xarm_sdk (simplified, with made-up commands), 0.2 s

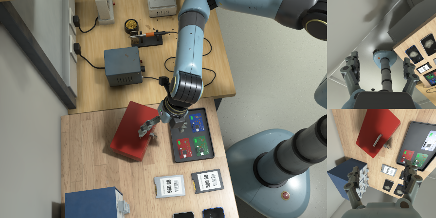R 385 -450 173, 31 -14 -94, -78 53 -33, 104. L 596 94 204, 0 0 -100, 0 -100 0, 104. Camera 609 -258 1061, -30 -24 -93, -61 79 -1
right.set_servo_cartesian([385.0, -450.3, 173.4, -160.6, 3.1, -123.1])
right.set_gripper_position(850)
left.set_servo_cartesian([596.0, 94.2, 204.5, -180.0, 0.0, 0.0])
left.set_gripper_position(850)

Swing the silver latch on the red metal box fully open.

right.set_servo_cartesian([393.4, -439.4, 156.0, -154.0, -1.5, -114.0])
left.set_servo_cartesian([595.9, 94.3, 204.6, -180.0, 0.0, 0.0])
